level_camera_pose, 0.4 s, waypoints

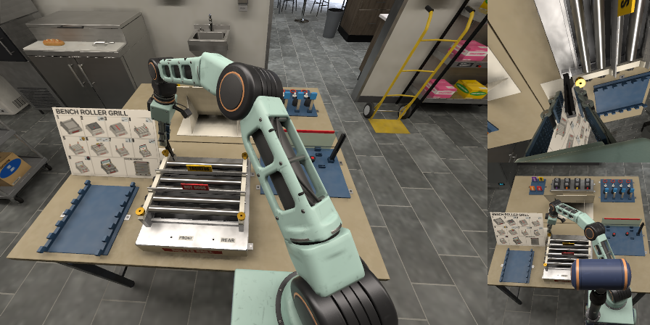R -311 523 568, -29 96 1, -5 0 -100, 28. Base. Head 3 50. Camera 717, 0 76 65, 100 0 0
R422631392471596501495500400028 B500500500 E500500

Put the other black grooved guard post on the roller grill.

R422622392471596501495500400029
